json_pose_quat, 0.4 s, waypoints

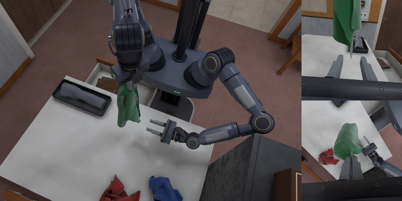R 451 -78 1317, 0 0 -100, -85 53 0, 3. L 410 -4 922, 0 -100 -7, -100 0 0, 37. Base. Camera 800 98 1940, -45 -13 -88, -36 93 5
{"right": {"position": [0.451, -0.078, 1.317], "rotation": [0.001, 0.483, -0.875, -0.001], "gripper": 0.003}, "left": {"position": [0.410, -0.004, 0.922], "rotation": [0.483, 0.517, -0.517, 0.482], "gripper": 0.037}, "base": [0.000, 0.000, 0.000]}

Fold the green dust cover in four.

{"right": {"rotation": [0.001, 0.483, -0.876, -0.002], "gripper": 0.000}, "left": {"position": [0.411, -0.037, 0.909], "rotation": [0.486, 0.509, -0.541, 0.461]}}
